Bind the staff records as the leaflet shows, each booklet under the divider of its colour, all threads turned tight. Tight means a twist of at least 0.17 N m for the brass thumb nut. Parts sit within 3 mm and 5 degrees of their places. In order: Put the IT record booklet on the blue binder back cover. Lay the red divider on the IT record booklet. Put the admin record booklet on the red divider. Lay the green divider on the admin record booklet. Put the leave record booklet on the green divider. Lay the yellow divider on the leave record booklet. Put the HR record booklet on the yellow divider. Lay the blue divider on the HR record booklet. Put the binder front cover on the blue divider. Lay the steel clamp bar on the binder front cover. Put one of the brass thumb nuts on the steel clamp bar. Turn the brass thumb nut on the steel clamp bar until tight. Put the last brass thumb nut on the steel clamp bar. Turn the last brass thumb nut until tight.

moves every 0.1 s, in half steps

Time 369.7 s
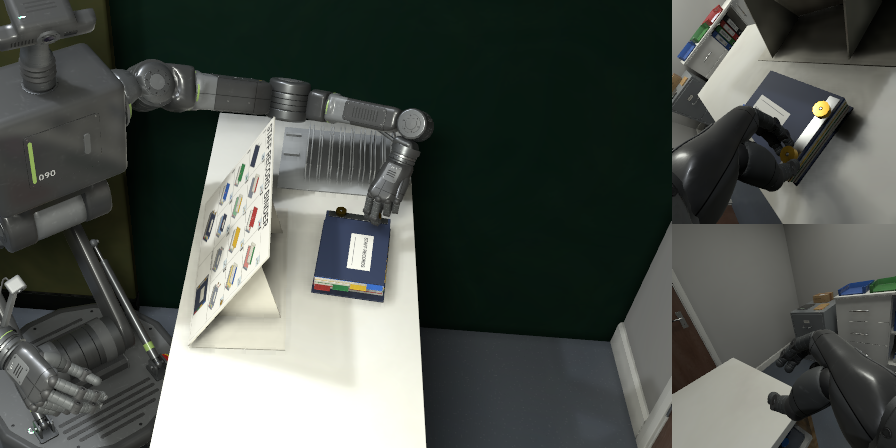C543 R432796464584553510529471409035t515522624i524572625m507572625r490540566l479539560e307770493 L555832619500600500551500586014t520468624i524437625m505440624r490457556l478458551e500791667

L494496502500522500500
L496496501500514500500
hold
Lt491474489
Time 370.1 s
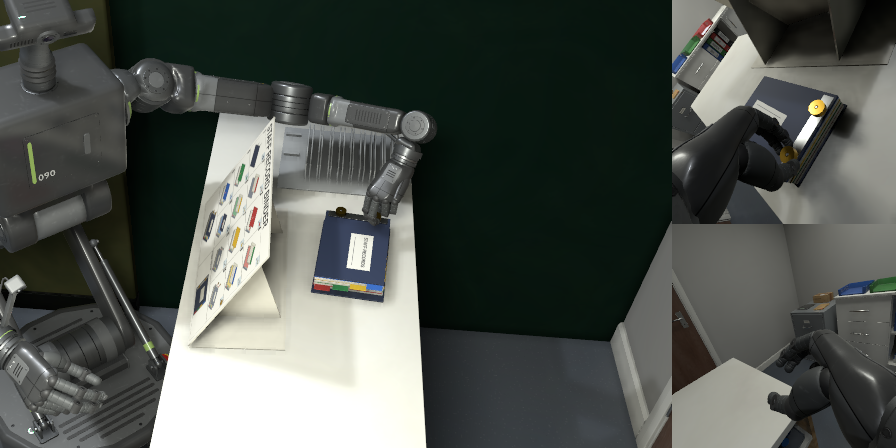C543 R432796464584553510529471409035t515522624i524572625m507572625r490540566l479539560e307770493 L555832619500600500557500582015t519468624i523437625m506439625r490457556l478458551e502791664

hold
hold
L497496500500494500500t491474489
L498496497500484500500
L497496492500482500500
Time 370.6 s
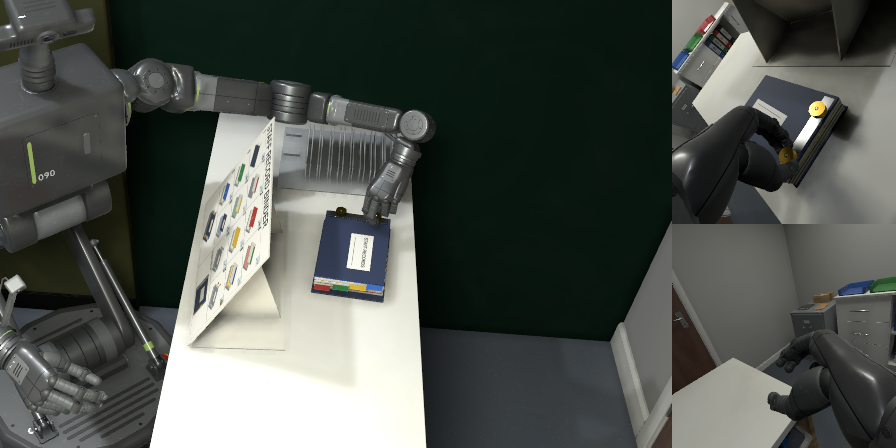C543 R432796464584553510529471409035t515522624i524572625m507572625r490540566l479539560e307770493 L555832620500600500553500585015t517468624i522438624m506438625r490457556l478458551e501792666

L496496485499484498500t491474489i499512496
L494496479499490498500
L494496475500494500500t495473489i499509497
L491496472
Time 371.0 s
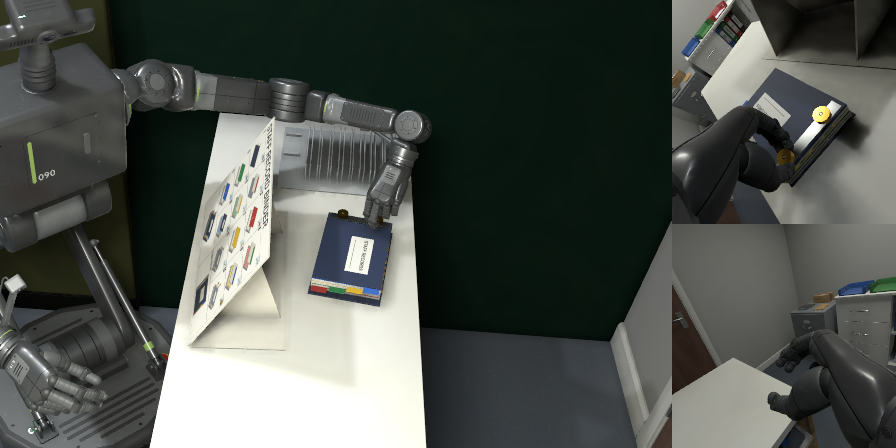C543 R432796464584553510529471409035t515522624i524572625m507572625r490540566l479539560e307770493 L555832616500600500546500589015t511468624i523441624m506437625r490457556l478458551e500792667

L493496470
L494496475t499473489m500515494
L496496481
L495496486t501473489i499507497m499515493
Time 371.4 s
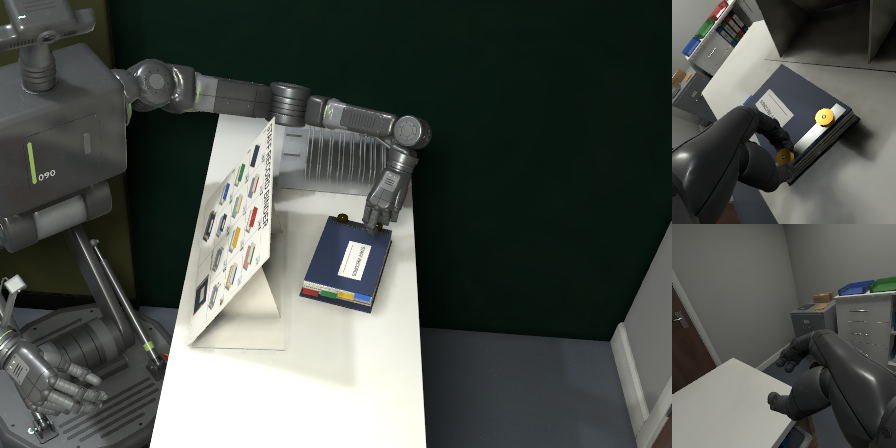C543 R432796464584553510529471409035t515522624i524572625m507572625r490540566l479539560e307770493 L554832612500600500546500589015t510468624i523441624m507436625r490457556l478458551e501793665

L496496491
hold
L496496498t503473489i499506498
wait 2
Lt502479492i500504498m499512495
Lt501493498i500502499m500504498
Lt500501500i500499500m500499500
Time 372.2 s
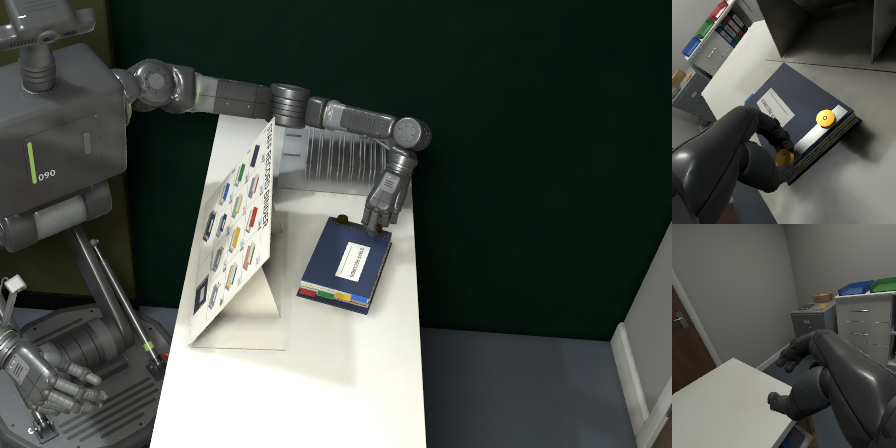C543 R432796464584553510529471409035t515522624i524572625m507572625r490540566l479539560e307770493 L554832610500600500546500589015t510469624i523442623m506436625r490457556l478458551e501794664

Lt500501500i500498500
Lt500501500i500498500m500498500
Lt500501499i500497500m500497500
Lt501505500i500493501m500494500r500501501l500501501
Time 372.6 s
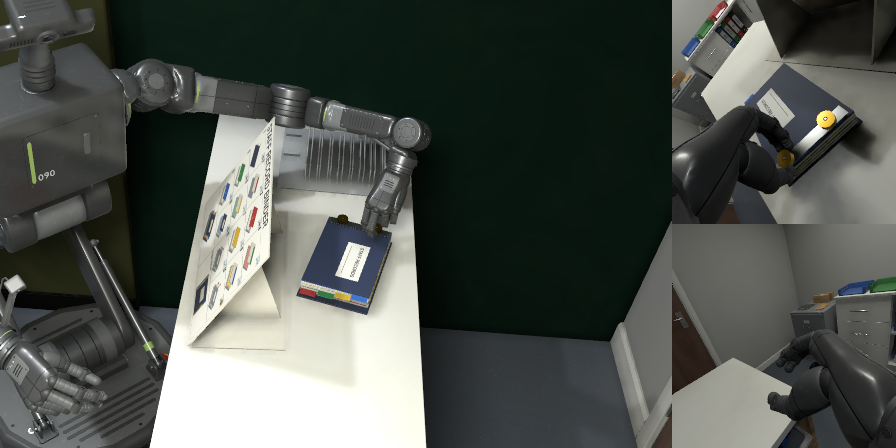C543 R432796464584553510529471409035t515522624i524572625m507572625r490540566l479539560e307770493 L553832610500600500546500589021t510472624i523439623m507434625r490457556l478458551e501794664

Lt503510500i500488502m500491500r500500503l500500503
Lt504508501r500502506l500501504
Li501494501m500497500r500501503l501503504
Lt502501500i501497500r500503504l501502504
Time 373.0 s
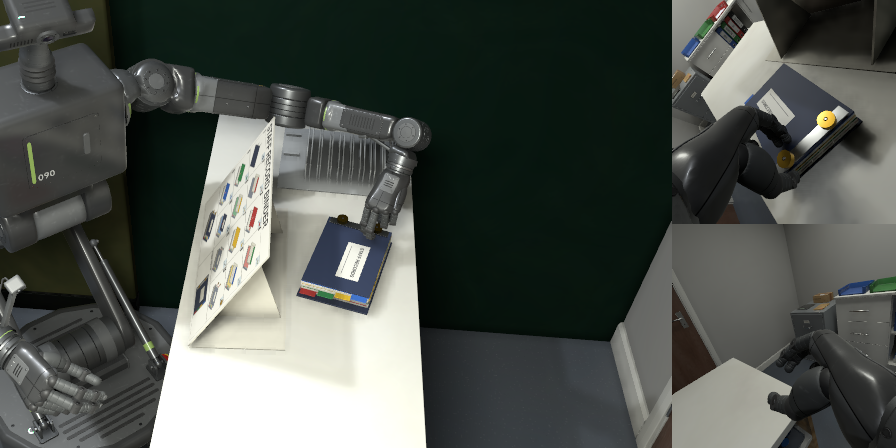C543 R432796464584553510529471409035t515522624i524572625m507572625r490540566l479539560e307770493 L553832610500600500546500589040t514481624i523428625m507426625r490459561l478460555e501794664

Lr500502503l501501504
Li500499500r500501503
Lr500500502
hold
L498496501r500499501
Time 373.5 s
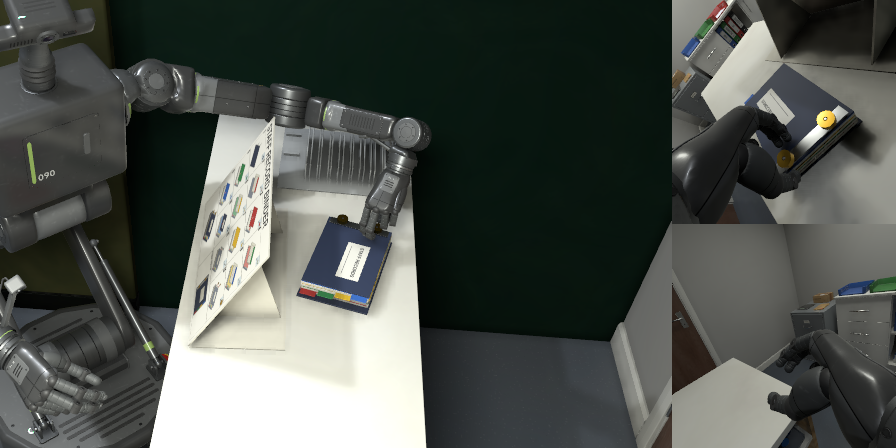C543 R432796464584553510529471409035t515522624i524572625m507572625r490540566l479539560e307770493 L553832610500600500546500589040t515481624i524426625m507426625r490461565l479461559e501794664

L498492501r500499501
L498484501
L498474501
L498462501
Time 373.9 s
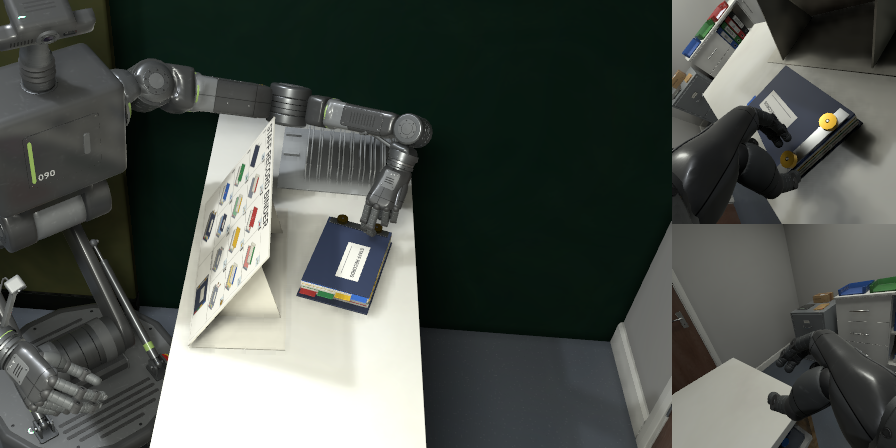C543 R432796464584553510529471409035t515522624i524572625m507572625r490540566l479539560e307770493 L554829610500600500546500589040t515481624i524426625m507426625r490460566l479461559e501793664

L495448504500496500500
L492430513500484500500
L490418523500470500500e489460556
L488416534500462500500e481452572
